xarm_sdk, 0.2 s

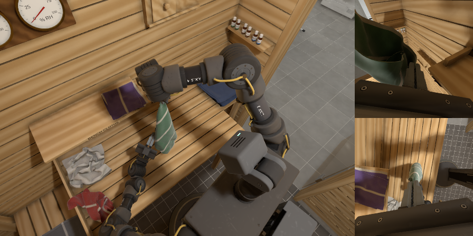R 497 -84 524, 6 -25 -97, -98 -20 0, 2. L 539 -45 212, 29 -88 38, 87 40 28, 2. Base. Camera 110 244 1189, 36 -40 -85, -72 -70 2
right.set_servo_cartesian([496.5, -84.0, 523.9, -179.8, -15.1, -78.4])
right.set_gripper_position(15)
left.set_servo_cartesian([538.7, -44.7, 211.8, 37.0, 62.0, -31.6])
left.set_gripper_position(15)
base.move(0.0, 0.0, 0.0)

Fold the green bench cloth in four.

right.set_servo_cartesian([489.9, -96.4, 522.8, -179.7, -15.6, -70.9])
right.set_gripper_position(16)
left.set_servo_cartesian([534.5, -40.4, 215.5, 43.9, 65.3, -25.8])
left.set_gripper_position(1)
